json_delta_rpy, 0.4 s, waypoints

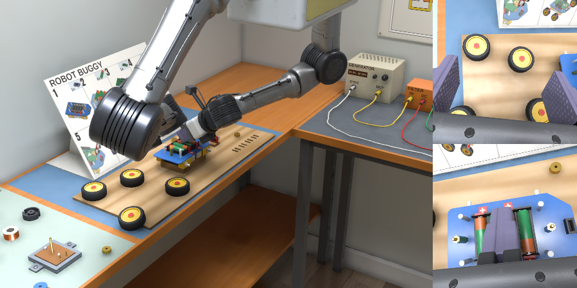R 342 -22 942, 80 1 -60, 1 -100 -1, 0. L 312 224 1038, 78 -17 -61, -21 -98 0, 94. Base. Camera -602 1199 1672, 51 -74 -44, -83 -56 -1

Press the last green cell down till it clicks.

{"right": {"position": {"x": 0.3, "y": -2.2, "z": 12.1}, "rotation": {"roll": -0.2, "pitch": 0.4, "yaw": 0.0}}, "left": {"position": {"x": -0.3, "y": 0.1, "z": 0.1}}}
